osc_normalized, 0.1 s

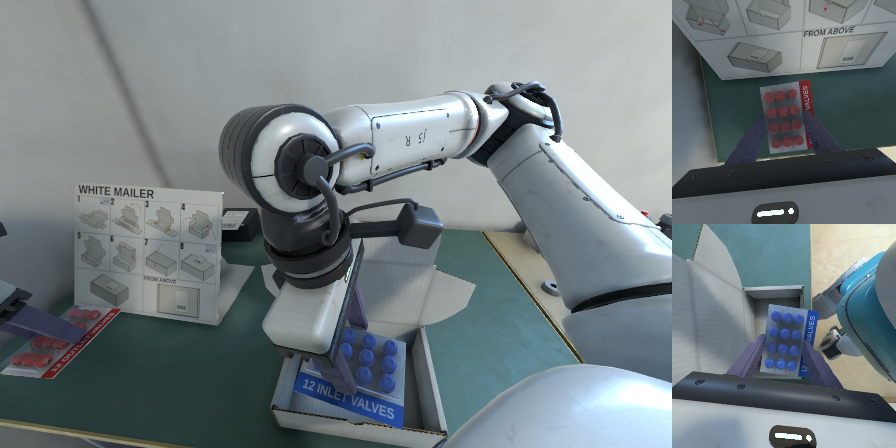R 265 -145 179, -8 -21 -97, -67 74 -10, 67. L 613 267 84, 20 -14 -97, -59 -81 0, 67. Base. Head -32 33. Camera 146 -47 475, 71 -44 -55, -53 -85 0

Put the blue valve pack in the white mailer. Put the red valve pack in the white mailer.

[0.035, -0.057, -0.112, 0.009, 0.021, 0.064, 0.08, 0.000, 0.000, 0.000, 0.000, 0.000, 0.000, 0.08, 0.000, 0.000, 0.000, 0.000, 0.000]
